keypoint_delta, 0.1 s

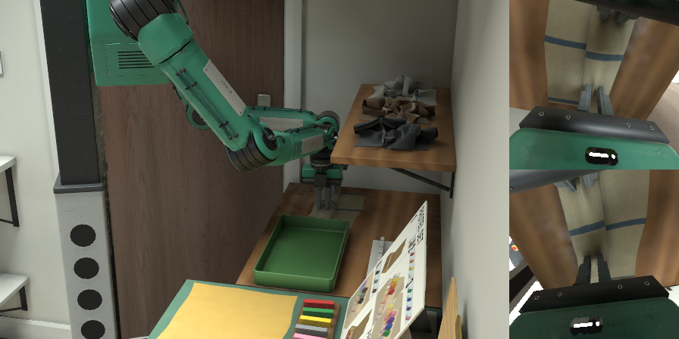R 191 798 1817, 5 100 -1, 97 -5 -24, 13. L 222 797 1933, 6 100 -2, -97 6 23, 13. Base. Camera 1629, 0 35 94, 100 1 0

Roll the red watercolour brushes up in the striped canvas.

R508502498504499499496500501 L509501499500501499500501499 B500500500
